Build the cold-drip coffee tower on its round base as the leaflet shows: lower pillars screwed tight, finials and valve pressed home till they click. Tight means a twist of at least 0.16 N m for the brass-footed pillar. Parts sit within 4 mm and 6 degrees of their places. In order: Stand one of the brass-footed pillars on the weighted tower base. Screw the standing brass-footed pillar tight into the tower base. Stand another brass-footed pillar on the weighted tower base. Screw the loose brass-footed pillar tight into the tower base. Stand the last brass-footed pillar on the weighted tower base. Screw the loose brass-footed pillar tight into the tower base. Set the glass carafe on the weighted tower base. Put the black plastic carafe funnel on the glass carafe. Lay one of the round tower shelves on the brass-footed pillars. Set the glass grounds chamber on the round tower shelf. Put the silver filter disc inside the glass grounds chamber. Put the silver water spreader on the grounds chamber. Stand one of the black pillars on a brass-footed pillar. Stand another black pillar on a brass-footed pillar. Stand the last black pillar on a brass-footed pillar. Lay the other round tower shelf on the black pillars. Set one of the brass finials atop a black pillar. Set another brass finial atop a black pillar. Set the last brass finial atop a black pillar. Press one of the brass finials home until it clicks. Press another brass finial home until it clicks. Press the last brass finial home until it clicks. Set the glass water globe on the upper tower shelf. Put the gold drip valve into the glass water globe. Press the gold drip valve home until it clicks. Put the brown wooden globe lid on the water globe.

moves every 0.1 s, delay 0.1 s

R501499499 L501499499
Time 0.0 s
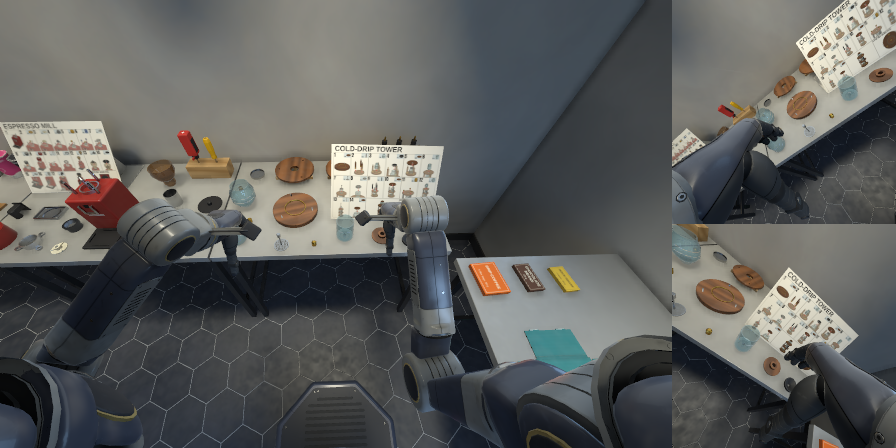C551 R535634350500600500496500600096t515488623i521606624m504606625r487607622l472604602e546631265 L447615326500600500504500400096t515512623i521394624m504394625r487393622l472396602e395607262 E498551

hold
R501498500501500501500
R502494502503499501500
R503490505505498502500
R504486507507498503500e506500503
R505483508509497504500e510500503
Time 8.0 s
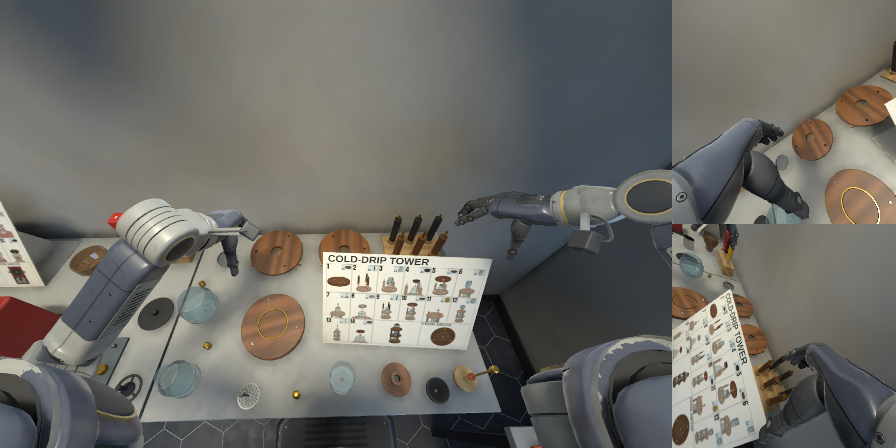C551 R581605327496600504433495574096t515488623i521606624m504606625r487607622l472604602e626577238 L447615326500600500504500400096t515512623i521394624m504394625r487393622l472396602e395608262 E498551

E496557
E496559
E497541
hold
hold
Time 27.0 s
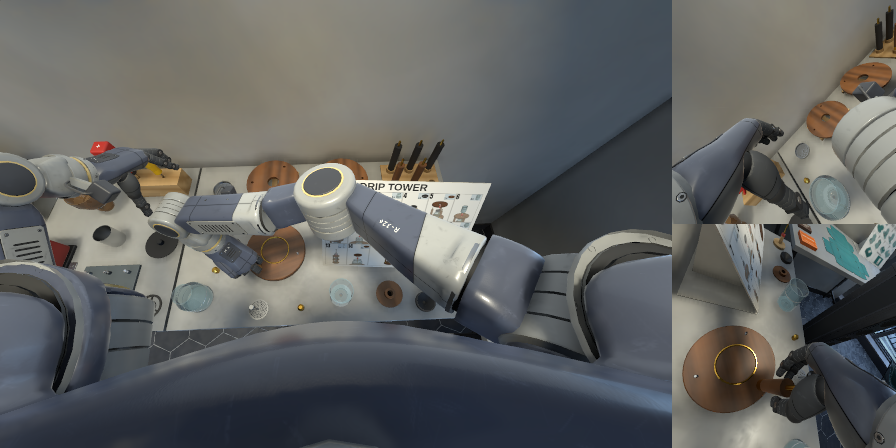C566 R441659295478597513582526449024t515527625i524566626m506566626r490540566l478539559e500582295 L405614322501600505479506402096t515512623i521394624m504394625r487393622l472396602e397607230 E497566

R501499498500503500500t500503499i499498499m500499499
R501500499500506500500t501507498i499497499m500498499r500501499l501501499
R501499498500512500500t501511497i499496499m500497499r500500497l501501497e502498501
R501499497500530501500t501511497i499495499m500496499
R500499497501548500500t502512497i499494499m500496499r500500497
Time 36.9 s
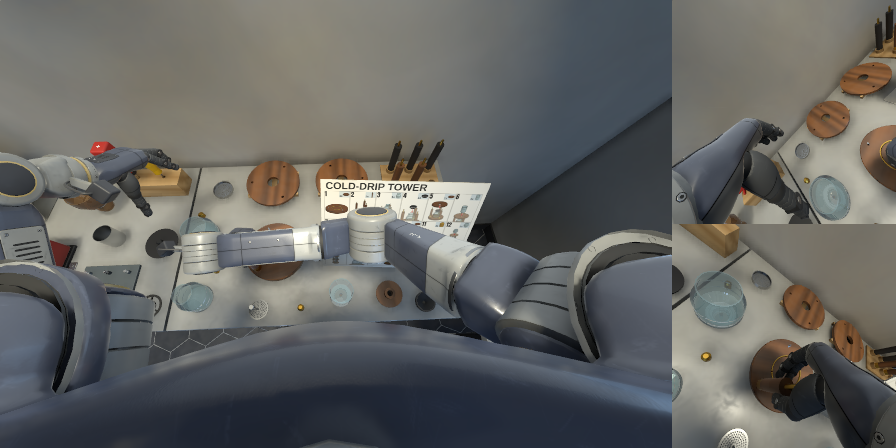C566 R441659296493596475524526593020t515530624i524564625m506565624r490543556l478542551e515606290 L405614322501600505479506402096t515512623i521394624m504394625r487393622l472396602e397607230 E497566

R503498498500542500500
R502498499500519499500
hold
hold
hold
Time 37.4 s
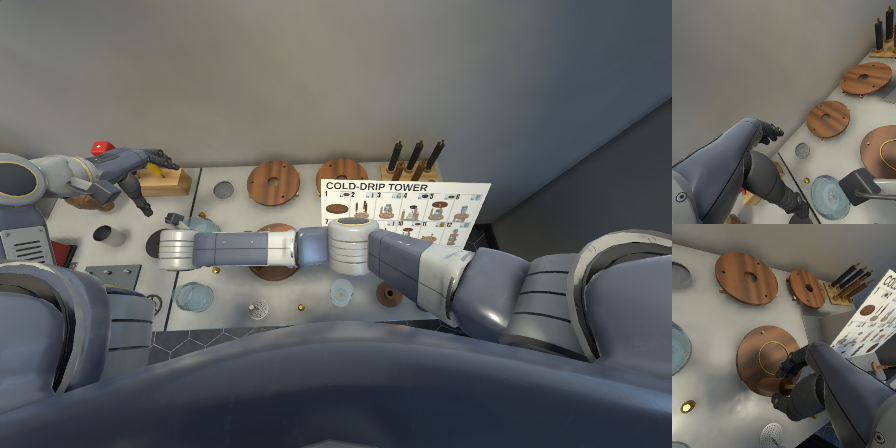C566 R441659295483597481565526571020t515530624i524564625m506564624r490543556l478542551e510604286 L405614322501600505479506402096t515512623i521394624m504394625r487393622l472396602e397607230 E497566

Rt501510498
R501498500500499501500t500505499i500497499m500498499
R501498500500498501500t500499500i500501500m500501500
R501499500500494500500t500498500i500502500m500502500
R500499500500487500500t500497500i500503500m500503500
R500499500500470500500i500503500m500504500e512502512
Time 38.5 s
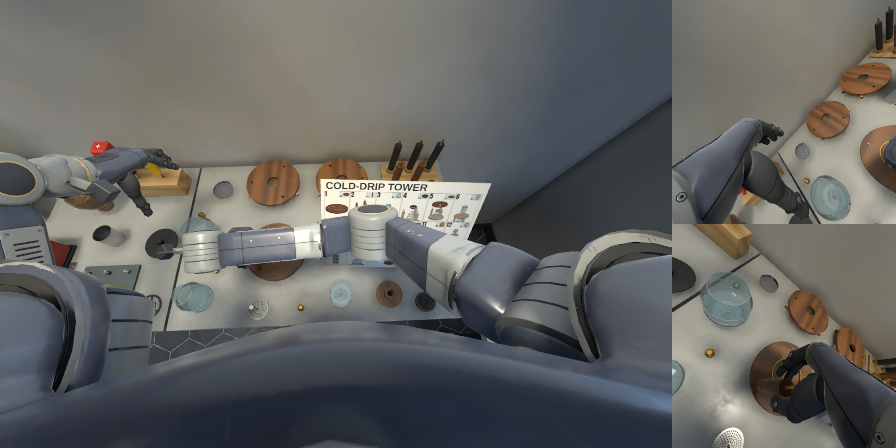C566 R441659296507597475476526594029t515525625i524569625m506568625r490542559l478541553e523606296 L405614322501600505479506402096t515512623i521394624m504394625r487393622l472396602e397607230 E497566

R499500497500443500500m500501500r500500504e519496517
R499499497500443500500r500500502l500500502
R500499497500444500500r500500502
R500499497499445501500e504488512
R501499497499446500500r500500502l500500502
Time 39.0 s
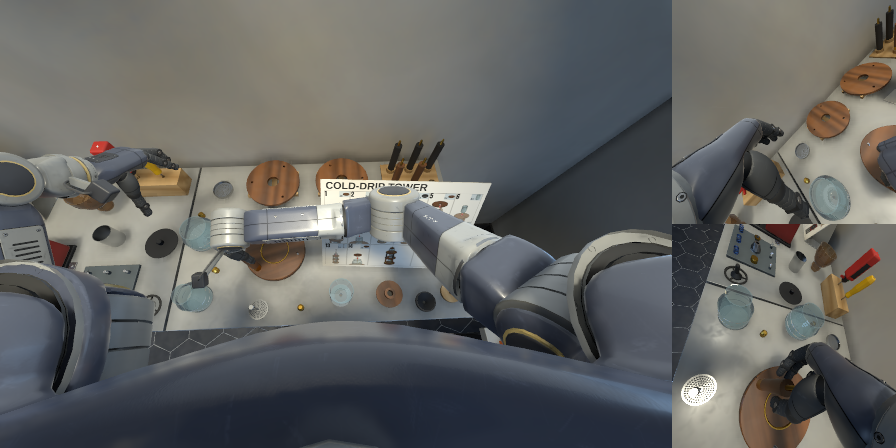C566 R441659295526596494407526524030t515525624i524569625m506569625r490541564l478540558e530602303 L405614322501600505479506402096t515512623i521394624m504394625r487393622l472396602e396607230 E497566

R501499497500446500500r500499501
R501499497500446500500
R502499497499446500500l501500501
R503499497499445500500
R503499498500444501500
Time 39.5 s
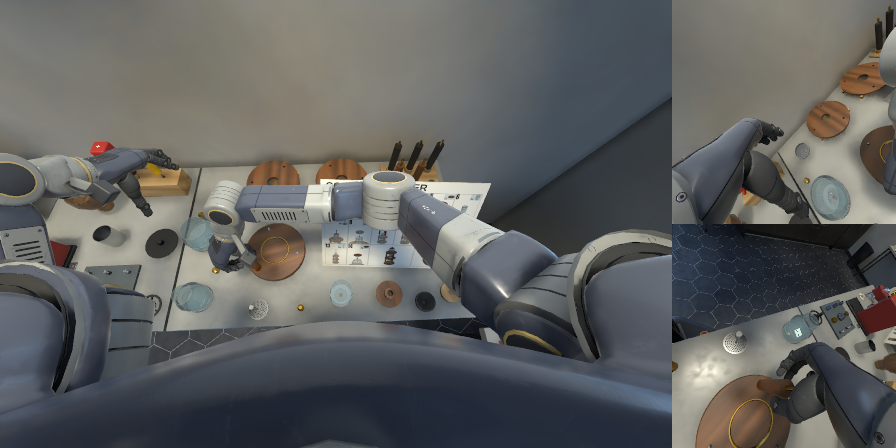C566 R441659295520596518430527433030t515525624i524569625m506569625r490540566l479539559e522596304 L405614322501600505479506402096t515512623i521394624m504394625r487393622l472396602e397607230 E497566

R503499498500443501500e470482493
R504499498500443500500
R504499499500443500500
R504499500500443500500
R503499501500443500500
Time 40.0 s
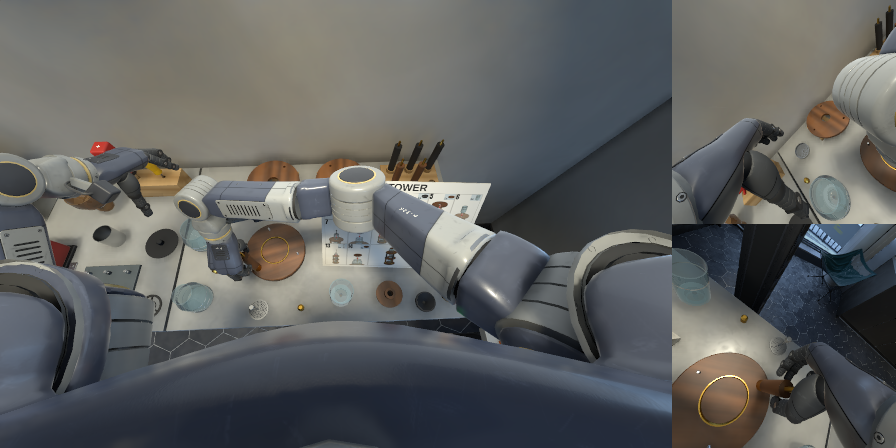C566 R441659295493597525525526407030t515525624i524569625m506569625r490540566l479539560e507588298 L405614322501600505479506402096t515512623i521394624m504394625r487393622l472396602e397607230 E497566

R503500501500443500500e479486486
R503499501500447500500
R503499501501455500500
R502499500501470499500
R501500499500488499500
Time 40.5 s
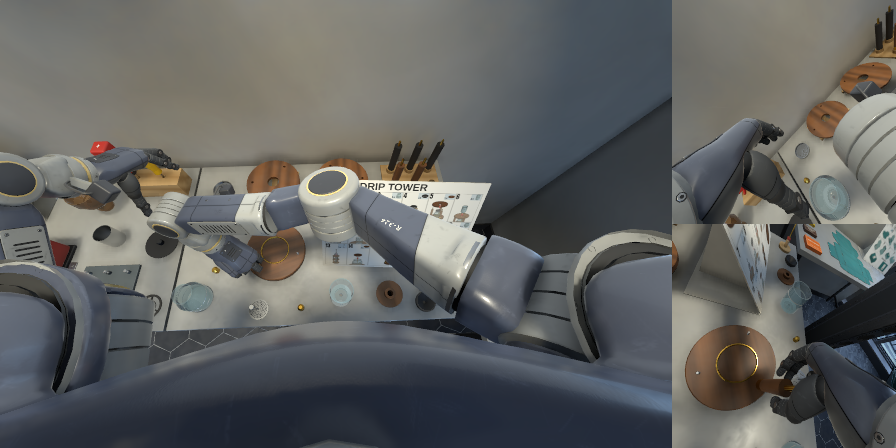C566 R442659295475596510590526465030t515525624i524569625m506569625r490540566l479539560e501583294 L405614322501600505479506402096t515512623i521394624m504394625r487393622l472396602e397607230 E497566

R501499499500498500500
hold
hold
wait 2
R502500499
R502501499
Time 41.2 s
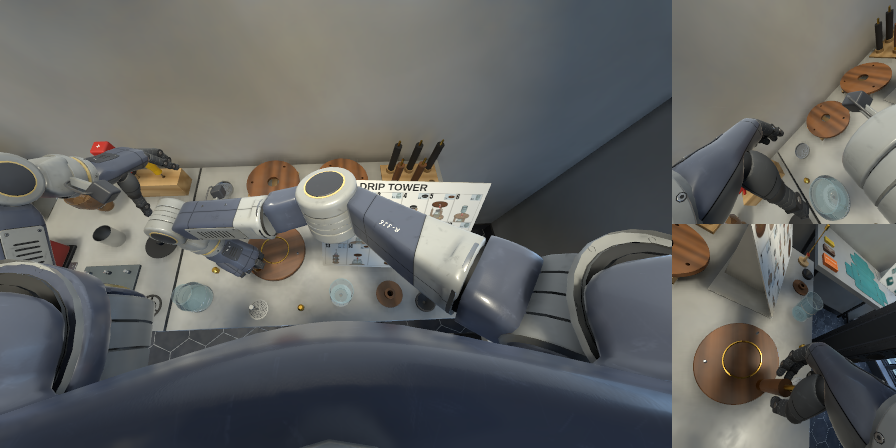C566 R441659295475597508592526470030t515525624i524569625m506569625r490540566l479539560e501583294 L405614322501600505479506402096t515512623i521394624m504394625r487393622l472396602e397607230 E497566

hold
hold
Rt500502500i500498500m500499500
R501499498500501500500t500505500i500495500m500495500
R501499498500502500500t500505500
R501499499500503500500t500502500i500495500m500495500
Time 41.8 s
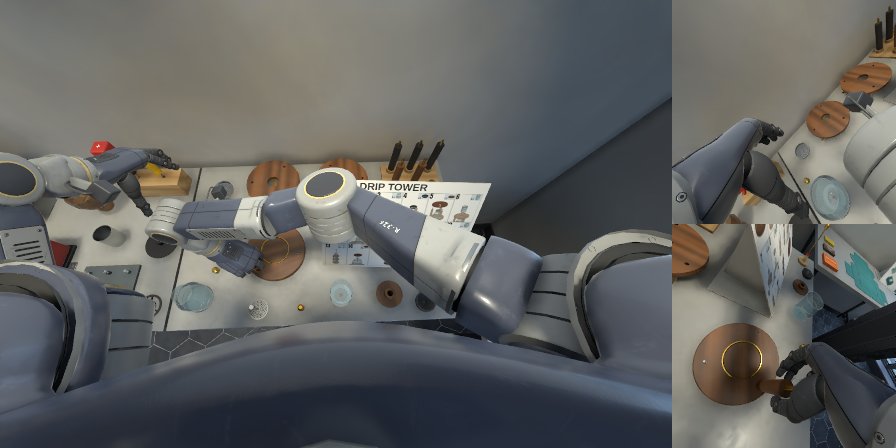C566 R442659295476597508592526470027t515526625i524568625m506568625r490540566l479539560e501583294 L405614322501600505479506402096t515512623i521394624m504394625r487393622l472396602e397607230 E497566

R501499499500506500500t500503499i499499500m500500499
R501500498500512500500t501508498i499498499m500499499r500501498l500500498
R501500497500529501500t501511497i499497498m500498498r500500497
R501499497500546501500m500498499l501500497e508504508
R500499498500554500500t502510497i499496499m500498499r500500497
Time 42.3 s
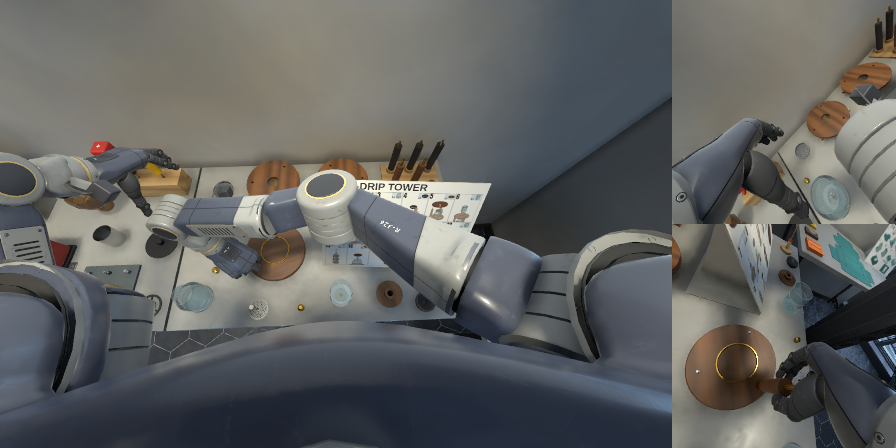C566 R441659295479596516576526441021t513529624i524564625m506563624r490540564l479540558e503585295 L405614322501600505479506402096t515512623i521394624m504394625r487393622l472396602e397607230 E497566

R500499498500555500500t504510498r500500497l501500498
R500499498500556500500t504511497i499495499m500497499l500500498
R500499498500556500500r500500497l500500498e528514515
R500499499500556501500t505511497l500500498
R500499499500556501500r500500497l500500498e531514513
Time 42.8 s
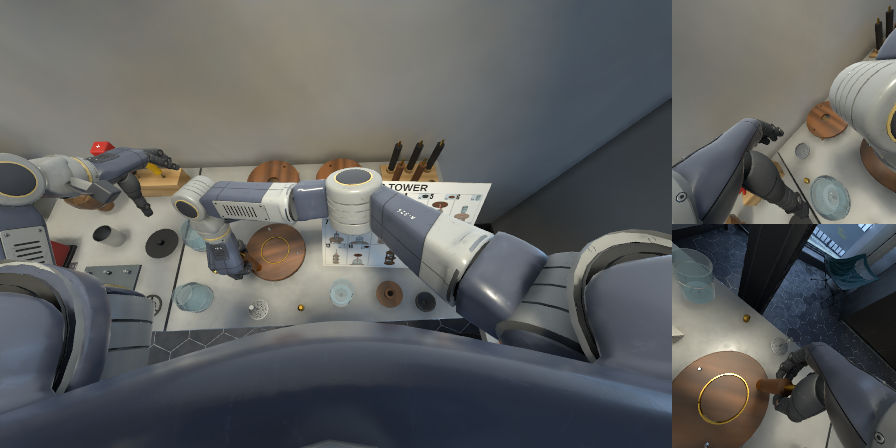C566 R441659295504596526488526404020t513529624i523564625m506563624r491540560l479540555e515592302 L405614322501600505479506402096t515512623i521394624m504394625r487393622l472396602e397607230 E497566

R500499499500556500500
R500499499500556500500r499501498l500501498
R501499500500555501500
R501499500501554501500e519511502
R501499499501553500500t505510498r500501499l500501499
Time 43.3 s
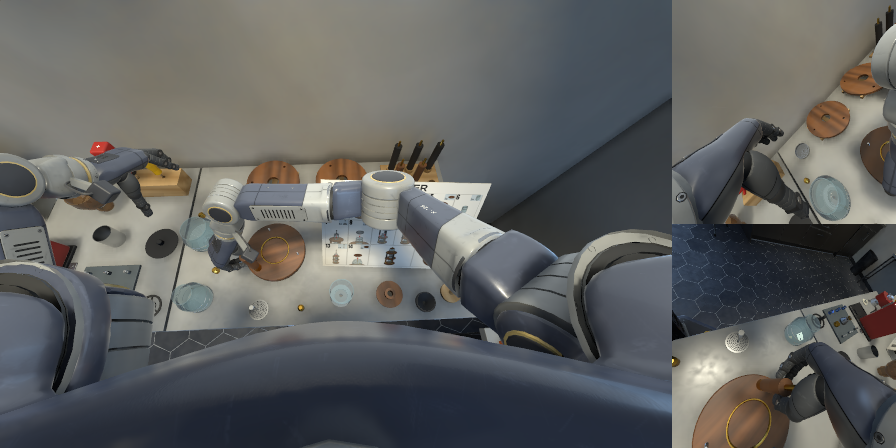C566 R441659295524597510411526462020t513529624i523564625m506564624r490541557l479541552e529599305 L405614322501600505479506402096t515512623i521394624m504394625r487393622l472396602e397607230 E497566

R501499499500553500500
R501499500500554500500
R502499500500555500500m499495499r500502499e495508490
R502499499501556500500
R502499499501556500500
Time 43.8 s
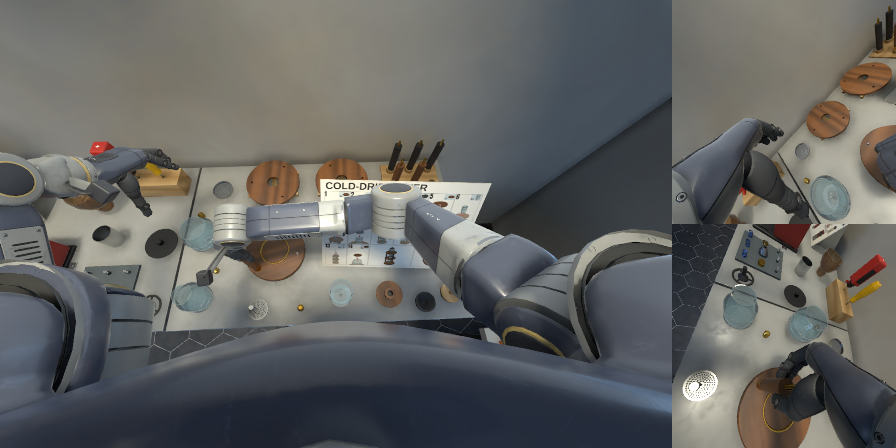C566 R441659296521596484421526555020t515530624i523565625m506564624r490542556l478541551e529604300 L405614322501600505479506402096t515512623i521394624m504394625r487393622l472396602e396607230 E497566

R502499499501556500500e480504485
R503499499500556500500
R503499499500556500500
R503499499500556499500e473496483
R503499498501556499500
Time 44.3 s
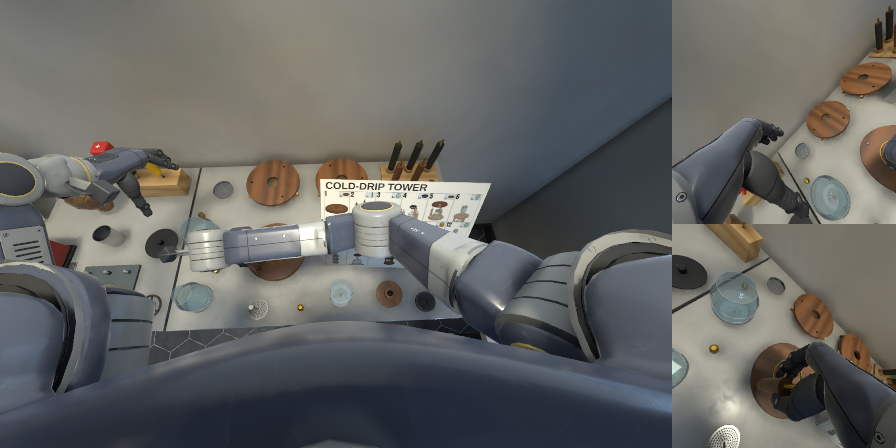C566 R441659296497596474508527596020t515529624i523565625m505563624r490543556l478541551e517605292 L405614322501600505479506402096t515512623i521394624m504394625r487393622l472396602e396607230 E497566

R502499498501554500500t502510498
R502499498500537500500
R501499499500515500500
hold
hold
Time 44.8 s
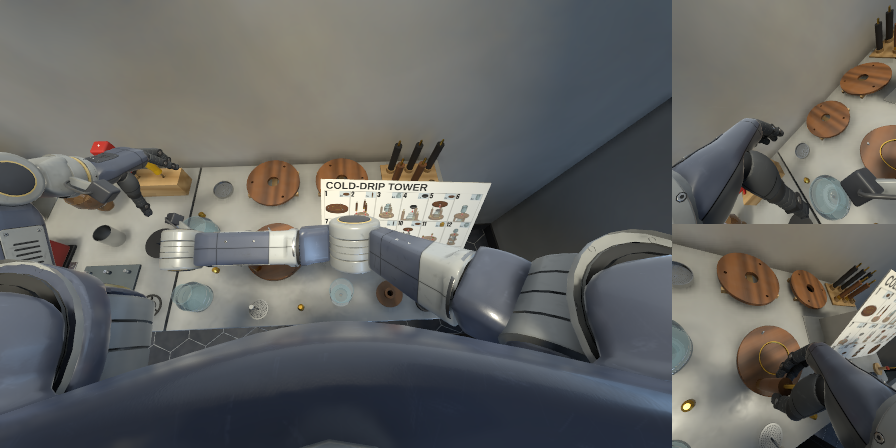C566 R441659295482597481565526572020t515530624i523565625m505563624r490543556l478541551e511604287 L405614322501600505479506402096t515512623i521394624m504394625r487393622l472396602e396607231 E497566

R501499499500499500500t501506498i500497499m500498499
R501499500500498500500t500501500i500499500m500499500
R501499500500494500500t500499500i500501500m500501500
R500499500500487500500t500497500i500503500m500503500
R499499500500470500500t500497500i500504500m500505500e512501511
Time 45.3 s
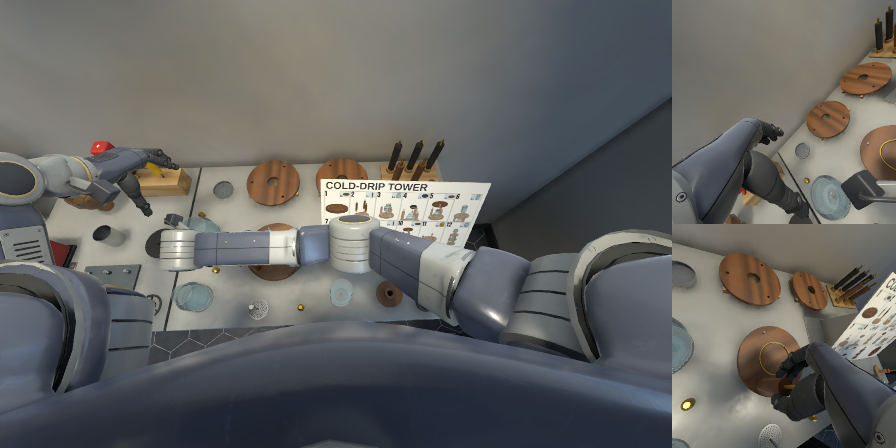C566 R441659296484597480559526576022t515528625i524566625m505564624r490543556l478541551e512604287 L405614322501600505479506402096t515512623i521394624m504394625r487393622l472396602e397607230 E497566

R499499500500453500500
R499500500500445500500t500497500i500501500m500502500r500500501l500500501
R499500499500443500500r500498504e525501518
R499499498500443500500t500499500m501501501r500499504l501498505
R499499497500443500500r500498507l500499503e522497517
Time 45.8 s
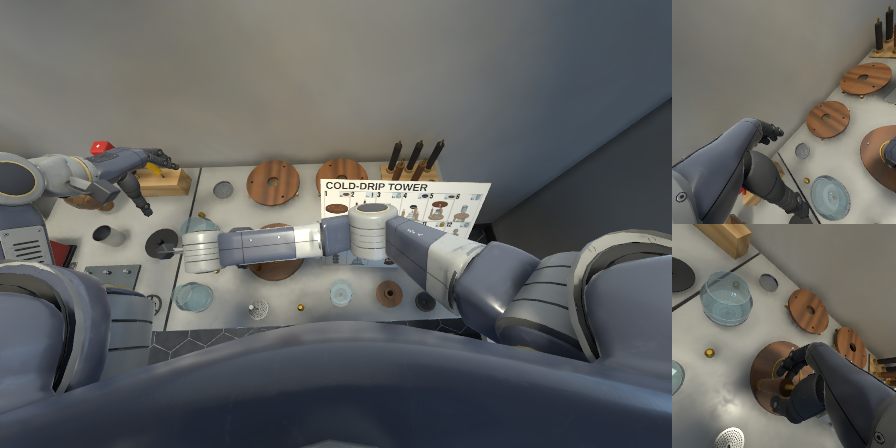C566 R441659296507597475476526594029t515524625i524569625m505568624r490542558l478541552e523605296 L405614322501600506479506402096t515512623i521394624m504394625r487393622l472396602e396607230 E497566

R499500497500443500500l501497504
R499499498500443501500i500501500r500500504l501498503e515492516
R500499497500444501500r500500502
R500499497500446500500r500500502l500500502
R501499497500446500500
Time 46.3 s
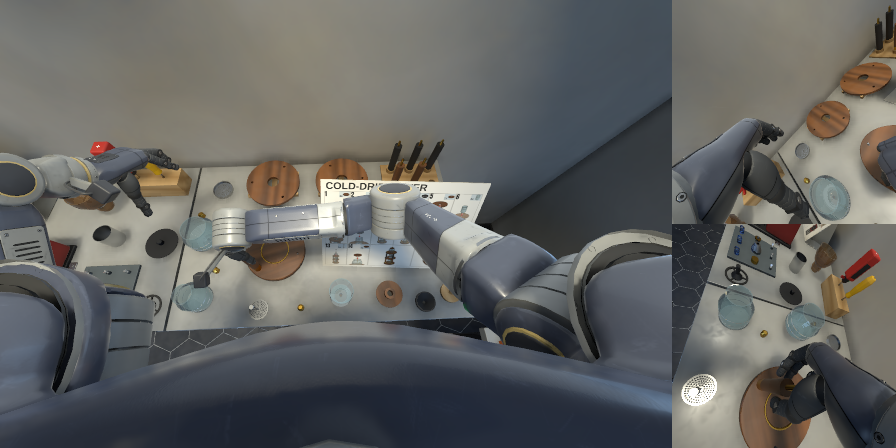C566 R441659295525597494407526524030t515524625i524569625m506569625r490541564l479538558e530601304 L405614322501600505479506402096t515512623i521394624m504394625r487393622l472396602e396607230 E497566

R501499497499446500500
R501499497499446500500l500501501
R502499497500446500500e481486501
R503499497500445500500
R503499497500444500500
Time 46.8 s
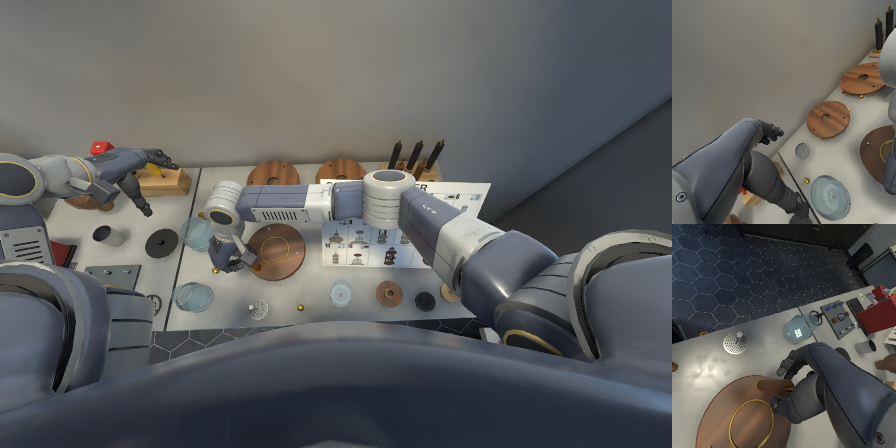C566 R441659295519596519430527434030t515524625i524570625m506569625r490540566l479539559e522595305 L405614322501600505479506402096t515512623i521394624m504394625r487393622l472396602e397607230 E497566

R503499498499443501500
R504499499499442500500
R504499499500443500500e468482487
R504499499500443500500e471482485
R503499501500443500500e474485483
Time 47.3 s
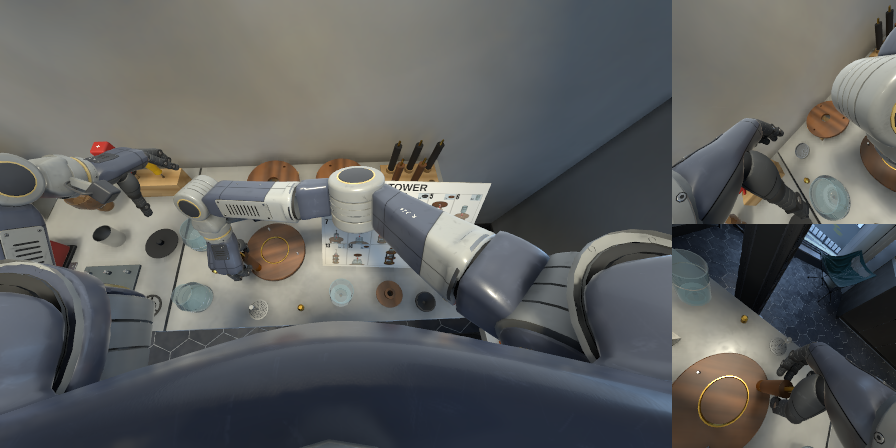C566 R441659295493597525525526407030t515524625i524570625m506569625r490540566l479539559e507587299 L405614322501600505479506402096t515512623i521394624m504394625r487393622l472396602e397607230 E497566

R503499501500443500500
R503499501500448500500
R503499501500455500500
R502500500501470500500
R501500499501488500500
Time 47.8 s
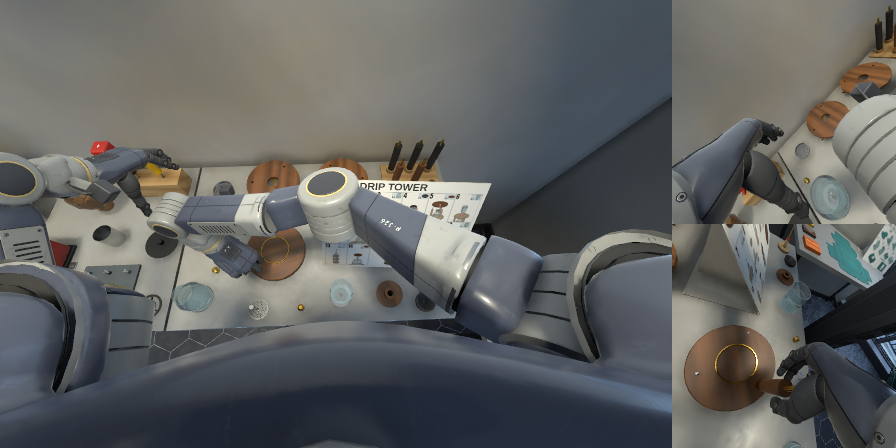C566 R442659295476597509590526465030t515524625i524570625m506569625r490540566l479539559e501583294 L405614322501600505479506402096t515512623i521394624m504394625r487393622l472396602e397607230 E497566

R501499499500498500500
hold
Rt500503500i500499500m500498500
Rt500506500i500496500m500495500
Rm500495500
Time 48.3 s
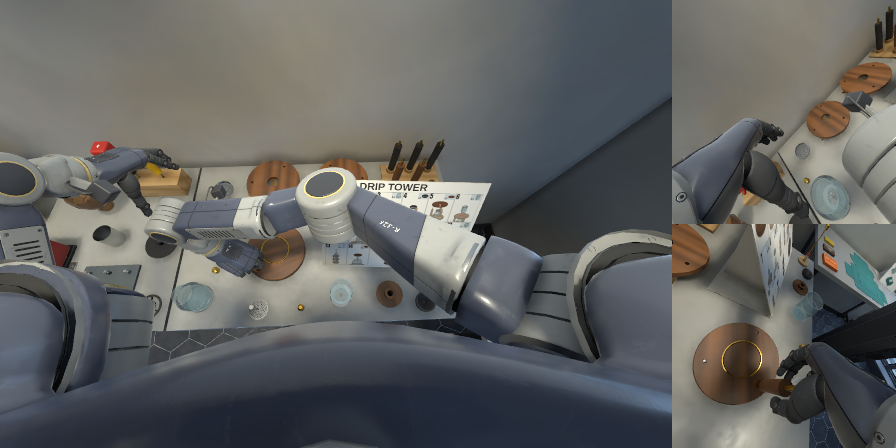C566 R441659295475597508592526470028t515525625i524569625m506568625r490540566l479539559e501583294 L405614322501600505479506402096t515512623i521394624m504394625r487393622l472396602e397607230 E497566

R502500499500501500500t500504500i500496500m500496500
R502500499500503500500t500501499m500499499
R502500499500505500500t501506499i500499500m500498499
R501500498500509500500t501510497i499498499m500496498r500500497l500500498
R501499498500523500500t502513497i499497499m500495499l501500497e501499501
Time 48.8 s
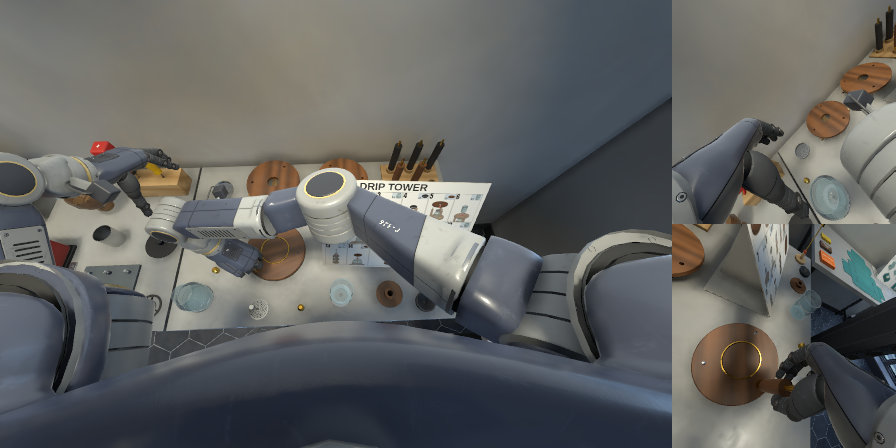C566 R441659295476597509590526465022t514528625i524565625m506564625r490540566l479539559e501584294 L405614322501600505479506402096t515512623i521394624m504394625r487393622l472396602e397607230 E497566

R501499497500542500500
R500499498500553500500t502512497i500496499r500500497l501501497
R500500498500556500500
R500499498501556501500r500500497l500500498e523510517
R500499498501556501500t503512497r500500497l500500498
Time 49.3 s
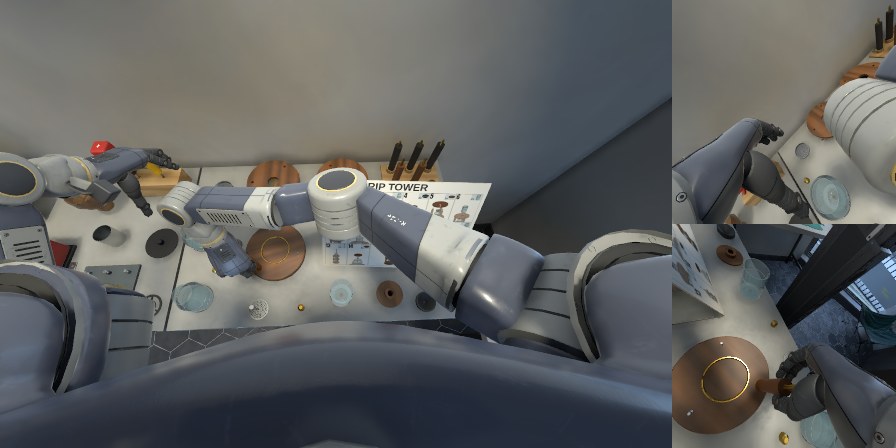C566 R441659295491597524534526409020t513529624i524564625m506563625r490541561l479540555e508587299 L405614322501600505479506402096t515512623i521394624m504394625r487393622l472396602e397607230 E497566

R500499499500556500500
R500499499500556500500t504513497r500501497l500501498
R500500499500556501500e530514511
R500499500500557501500
R501499500500556500500t505512497m500495498r499501499l500501499
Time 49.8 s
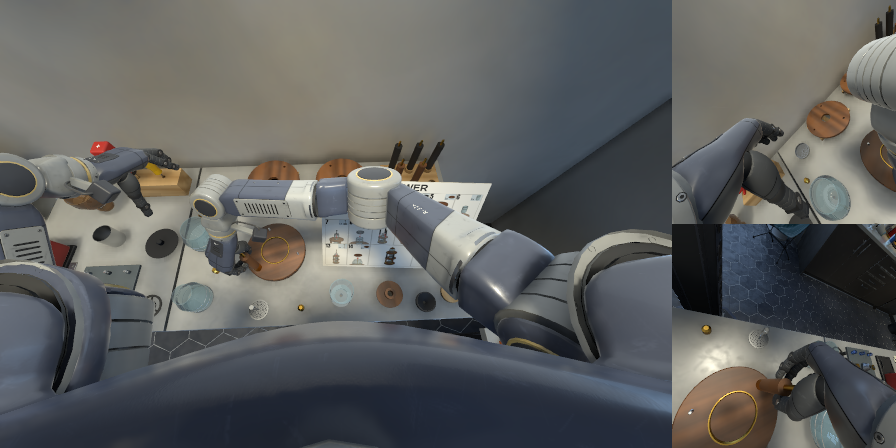C566 R441659295517597520438526426020t513529624i524564625m506563625r491541557l479541552e524595305 L405614322501600505479506402096t515512623i521394624m504394625r487393622l472396602e397607230 E497566

R501500500500554500500
R501500499500553500500e514509500
R501499499501553500500r500501499 L501499498
R501499499501554500500
R502499499500555500500
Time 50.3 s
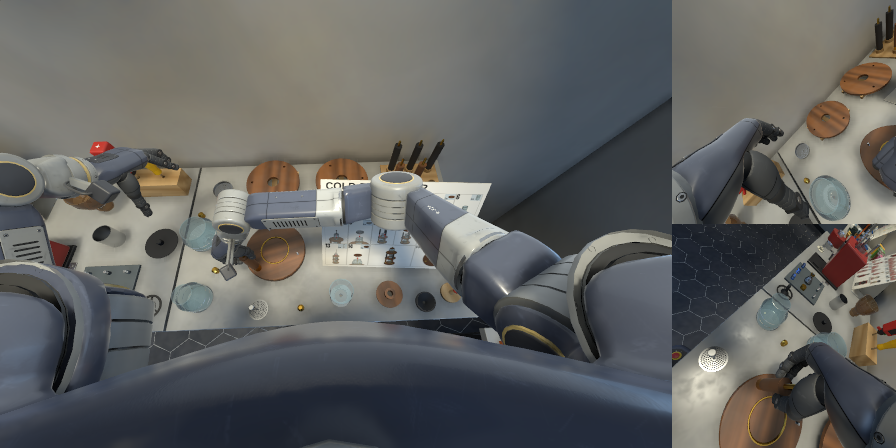C566 R441659296526596496404526513020t514530624i524565625m506564625r490542556l478541551e530601304 L405614322501600505479506402096t515512623i521394624m504394625r487393622l472396602e397607230 E497566

R502499499500556500500e491508488
R502499499501556500500
R502499499501556500500
R502499499500556500500e477502484
R502499499500556500500
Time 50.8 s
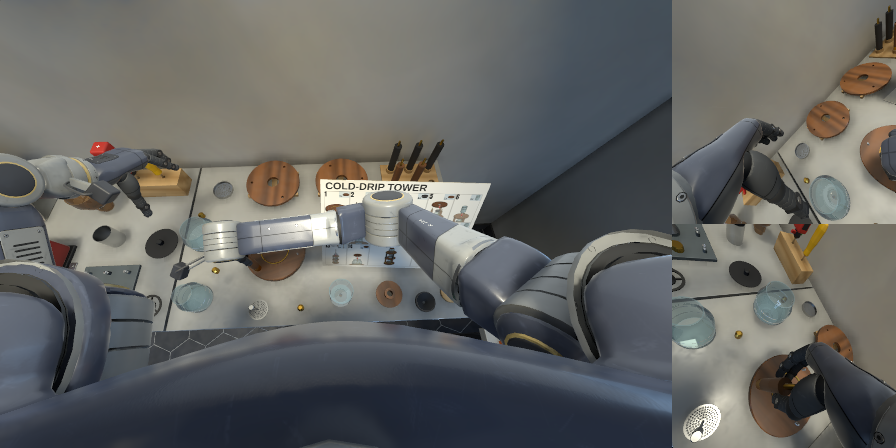C566 R441659296512597477454526585020t514530624i524565625m507564625r490543556l478541551e525605298 L405614322501600505479506402096t515512623i521394624m504394625r487393622l472396602e397607230 E497566

R502499499501556500500
R502499498501556500500e473496483
R502498498500556500500
R502498499500543500500
R501499499500521500500
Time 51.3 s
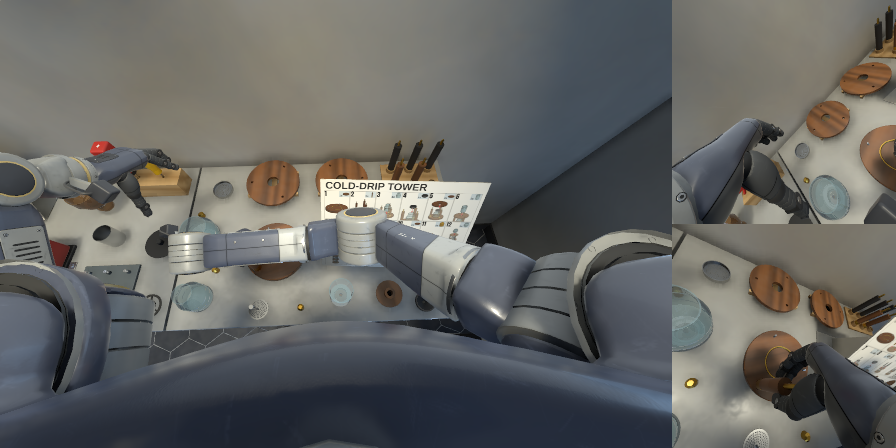C566 R441659296486597478550526582020t515530624i524565625m507564625r490543556l478541551e513604290 L405614322501600505479506402096t515512623i521394624m504394625r487393622l472396602e396607230 E497566

R501499500500506500500
hold
hold
R500498500500499500500t502506498i499498499m500497499
R500498500500498500500t499500500i500499500m500501500
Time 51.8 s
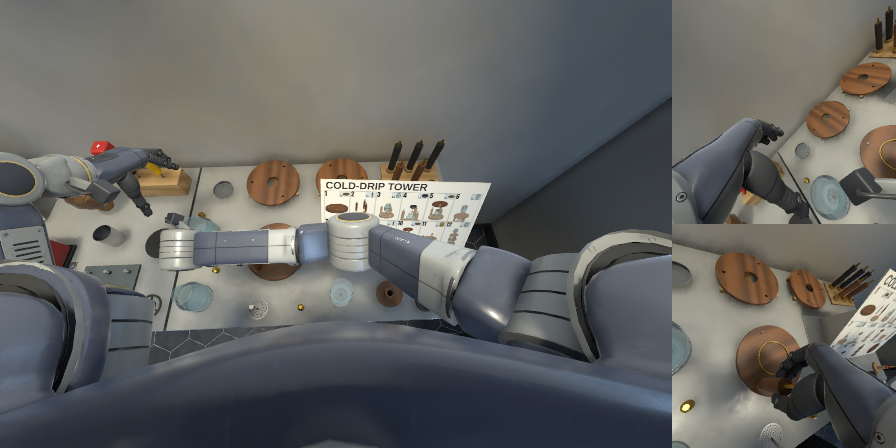C566 R442659295483597481565526572020t515530624i524565625m507563625r490543556l478541551e510603288 L405614322501600505479506402096t515512623i521394624m504394625r487393622l472396602e396607230 E497566

R500499500500494501500t500498500i500502500m500502500
R500499500500487501500t500497500i500503500m500503500
R500499500500470500500t501497500i500504500m500504500
R499499501500454500500t500497500e519502516
R498499500500447500500t500497500i500500501m500503500r500499502l500499502
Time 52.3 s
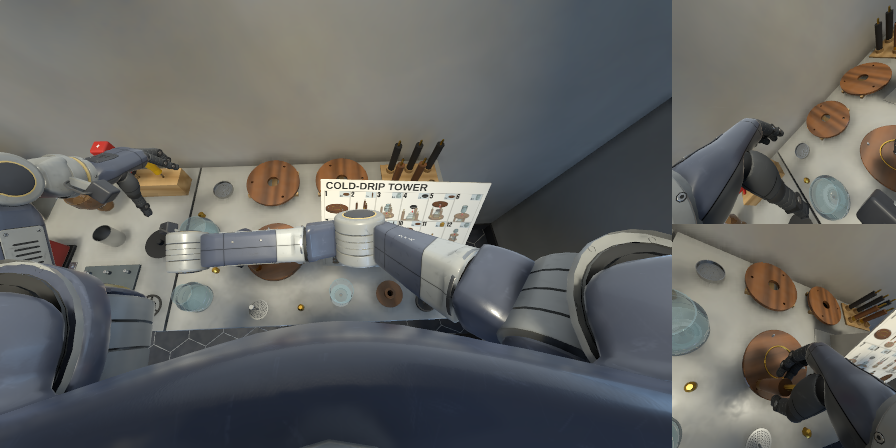C566 R441659296493597475528526592028t515526625i524569625m507568625r490543556l478541551e516604292 L405614322501600506479506402096t515512623i521394624m504394625r487393622l472396602e397607230 E497566

R499499499500446500500t500498500r500499504
R499500498500445500500i500499500l500498505e523499517
R499500498500445501500r500499506l500499503
R499499498500446501500i500501500
R500499497500446500500r500499505l501500502e515493515
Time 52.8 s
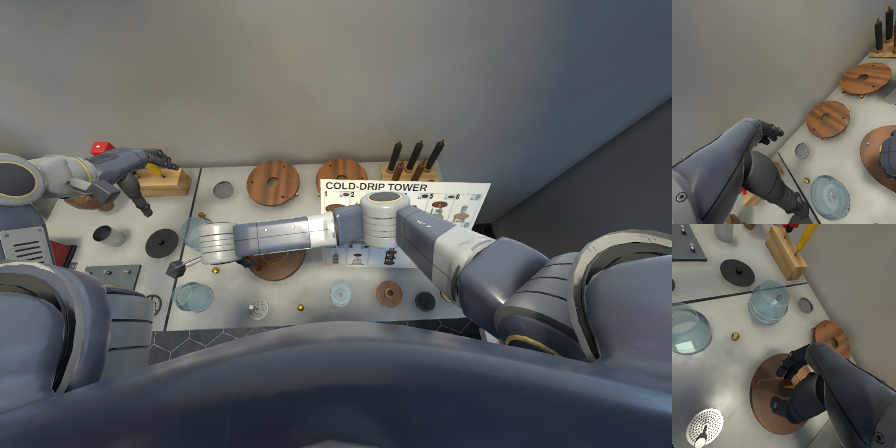C566 R441659295517596480435526572030t515524625i524568625m507569625r490541563l478540556e527604300 L405614322501600505479506402096t515512623i521394624m504394625r487393622l472396602e397607230 E497566

R500499497500445500500r500500502
R500499497500445501500r500500502
R500499497500446501500l500500502e500488510
R501499497500448500500
R501499497500448500500
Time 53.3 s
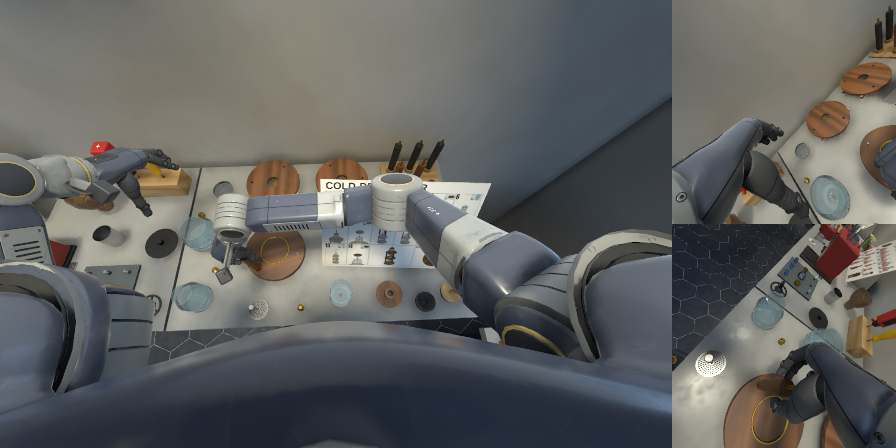C566 R441659295526596505405526483031t515524625i524569626m507569625r490540566l478539558e529598306 L405614322501600505479506402096t515512623i521394624m504394625r487393622l472396602e396607230 E497566

R502499497500448500500l500500501
R503499497500447500500
R503499497499446500500
R503499498499445500500e471484493
R503499498500445500500
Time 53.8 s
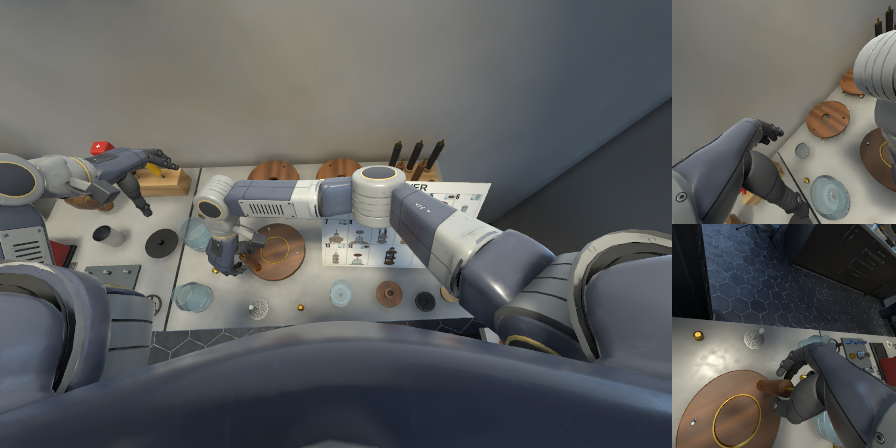C566 R441659295510597524464526411031t515524625i524569626m507569625r490540566l478539559e518592304 L405614322501600505479506402096t515512623i521394624m504394625r487393622l472396602e397607230 E497566

R503499499500445501500
R504499499500445500500
R504499500501445500500e473485484
R504500500500447500500e477486485
R503499500500464500500
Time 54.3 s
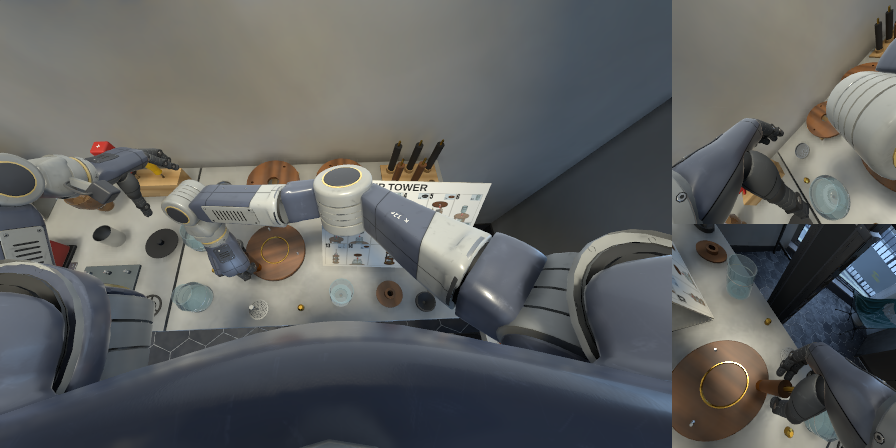C566 R441659295484597521557526422031t515524625i524569626m507569625r490540566l478539559e504585297 L405614322501600505479506402096t515512623i521394624m504394625r487393622l472396602e397607230 E497566

R502499500500485500500
R501499500
hold
Rt500503500i500496500m500498500
Rt500506500i500494500m500495500
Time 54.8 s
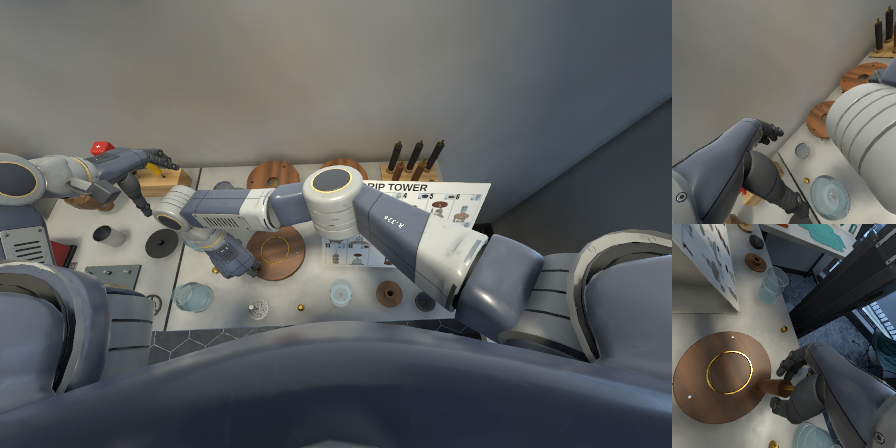C566 R441659295482597518567526431031t515524625i524569626m507569625r490540566l478539559e503584296 L405614322501600505479506402096t515512623i521394624m504394625r487393622l472396602e397607230 E497566

R501500499500501500500i500494500
R501500499500502500500t500502500m500495500
R501500499500503500500t501504499i499498499m500500499
R501500499500505500500t501508498i499496499m500499499r500500497l501500498
R501500499500509500500t501510497i499496498m500498498
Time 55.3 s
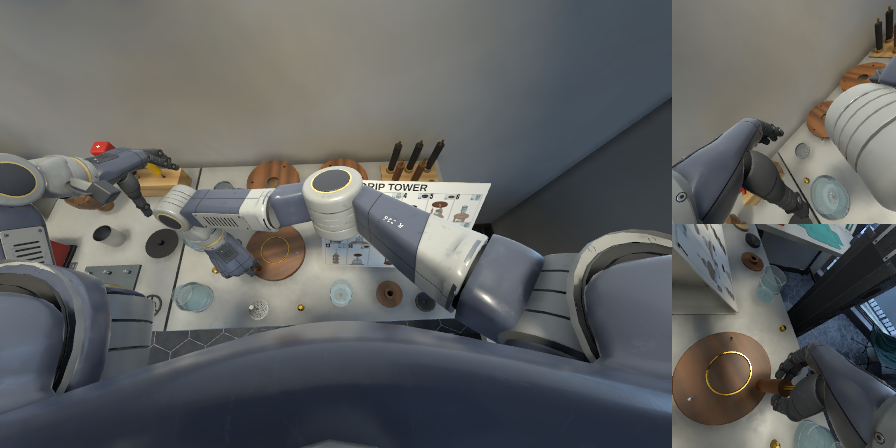C566 R441659295483597519564526427022t515528625i524564626m507565625r490540565l478539559e502584296 L405614322501600505479506402096t515512623i521394624m504394625r487393622l472396602e397607230 E497566

R501500498501525500500t501511497i499494498m500496499r500500497l501501497
R500499497501543501500r500500497
R499499498500552501500t502509498i499495499r500500497l500500498e523510516
R499499498500555501500t502508498i499496499m499498499l500500498
R499499499500555500500r500500497l500500498
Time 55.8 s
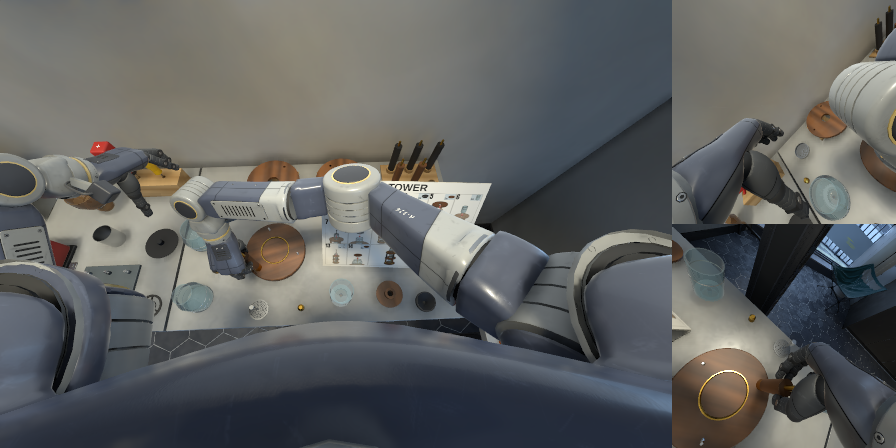C566 R441659295501596526496527404020t514529624i524563625m507564624r490540561l479540555e512589302 L405614322501600505479506402096t515512623i521394624m504394625r487393622l472396602e397607230 E497566

R499499500500555500500t503509498i499495499m500497499l500501498
R499499500500555501500t503510498r500501497l500501498e528512510
R499499500500555501500t503511497i499494498m500496499l500501498
R500499501500554500500l500501498
R500499501500553500500r499501499
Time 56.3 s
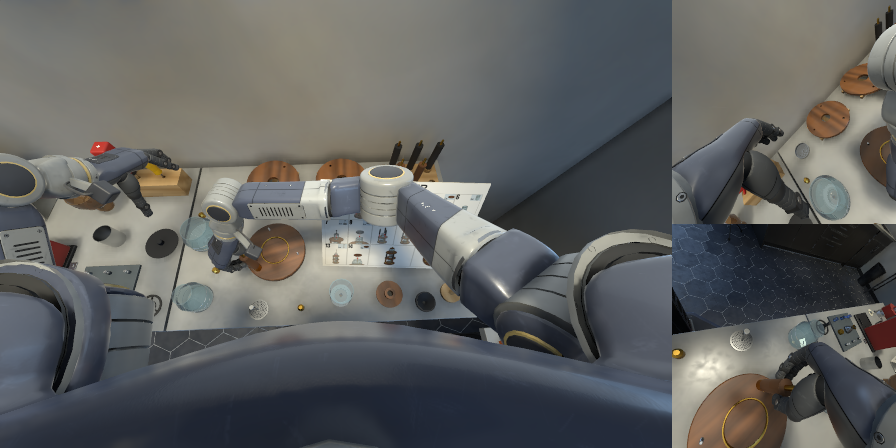C566 R441659295523597512415526454020t514529624i523564625m506564625r490541557l478541552e527596306 L405614322501600505479506402096t515512623i521394624m504394625r487393622l472396602e397607230 E497566

R500499501501552500500r499501499e511507500
R501499501501552500500
R501499501500553500500
R502499501500555500500t503509498r500501499l500500499e495508491
R502499501500555500500t503511497
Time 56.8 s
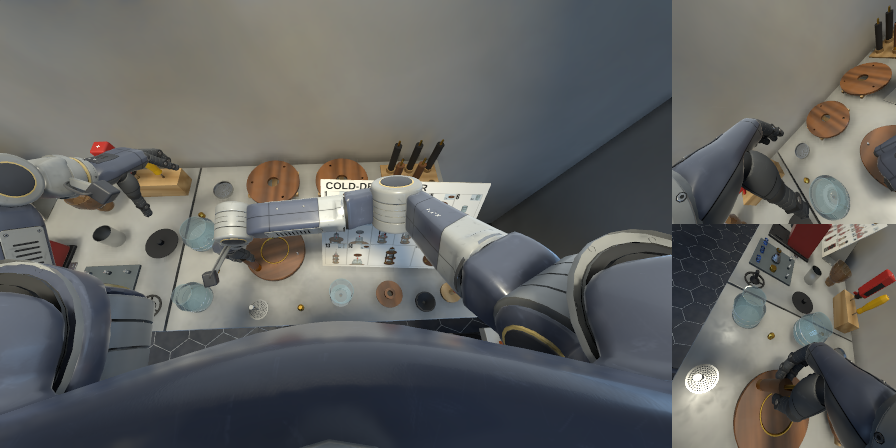C566 R441659295523597488415526546020t514529624i523564625m506564625r490542556l478542551e530601304 L405614322501600505479506402096t515512623i521394624m504394625r487393622l472396602e397607230 E497566

R502499501500555500500m500495498
R503499500500555499500e479504485
R503499500500555499500
R503499500500555499500
R504499499500556499500e474497483
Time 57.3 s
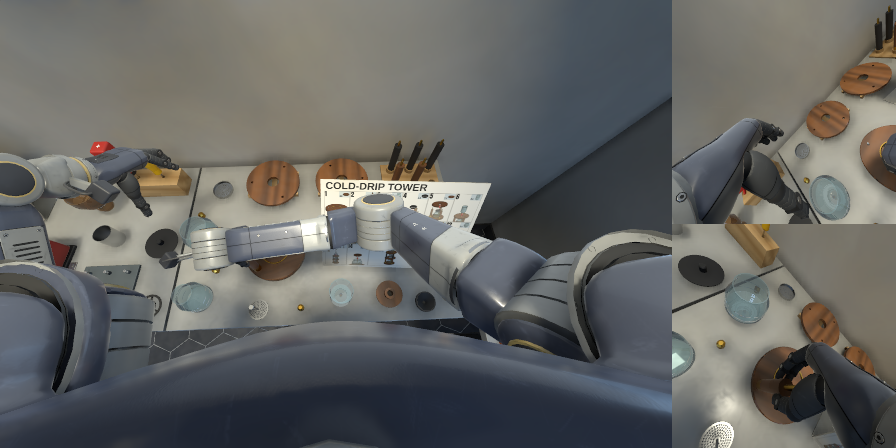C566 R441659296501597474495526596020t513529624i523563625m506564624r490543556l478542551e520604295 L405614322501600505479506402096t515512623i521394624m504394625r487393622l472396602e397607230 E497566

R504499498500556499500e473494483
R504499498500555500500e474493483
R503499498500541499500
R502499498500519499500t507510498i499495499m500496499
Rt506509498i499496499m500497499
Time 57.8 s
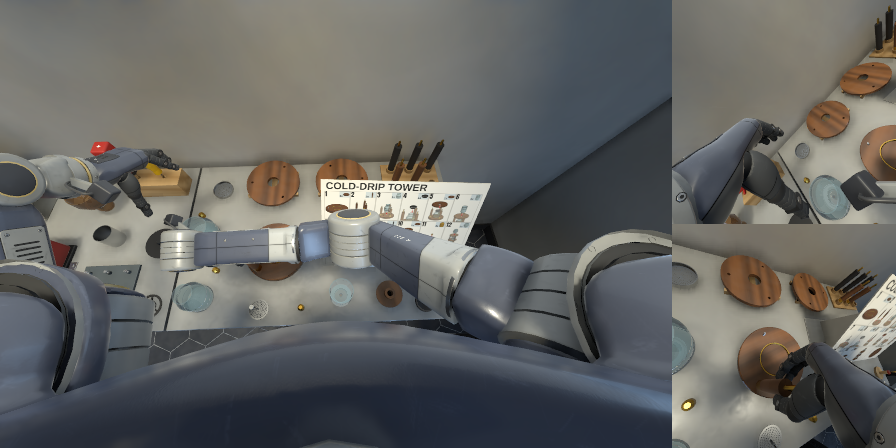C566 R441659296483597482565525572020t513529624i524563625m506564624r490543556l478542551e510602288 L405614322501600505479506402096t515512623i521394624m504394625r487393622l472396602e397607230 E497566

Rt506510498i499495499m500496499
Rt504511498
Rt502505499i500497499m500498499
Rt499500500i500501500m500501500
Rt500498500i500502500m500502500
Rt500497500i500503500m500503500
Rt500496500i500504500m500504500
hold
